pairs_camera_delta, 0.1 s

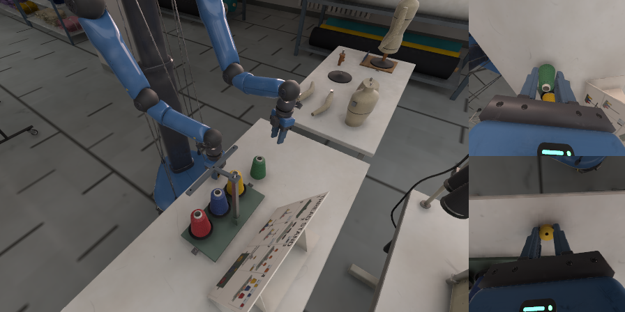R -82 83 1105, 1 68 74, 46 -66 60, 27. L 183 -78 1021, -7 70 71, 47 65 -60, 34. Base. Camera 884, -1 -68 -74

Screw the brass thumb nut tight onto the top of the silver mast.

R: position x=+0 y=+0 z=+0 grip=-11 | L: position x=+0 y=+0 z=+0 rotation rx=-0.1 ry=+0.1 rz=+0.1 | base forward=+0 left=+0 turn_left=+0.0
